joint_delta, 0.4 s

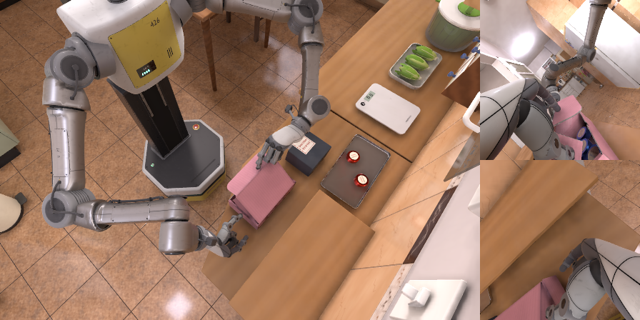R joints 38 50 -32 102 71 -65 112, 708 -200 84, 7 91 -40, 57 -37 -74, 43, tips 12 10 134, 16 91 135, 7 47 80, -11 43 71. L joints 71 51 -90 87 2 39 56, 631 5 123, 10 -62 -78, 20 78 -59, 44, tips 12 -9 134, 16 -91 135, 7 -47 78, -11 -44 70. Torso joints 739. Base. Camera 806 -311 896, -29 31 -90, 74 67 -1

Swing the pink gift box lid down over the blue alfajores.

R525475488468486496509500t500500500i500501500m500500500r500500499 L500499500498501501500498t499499500i500502500m500500501r500500500 B500500500
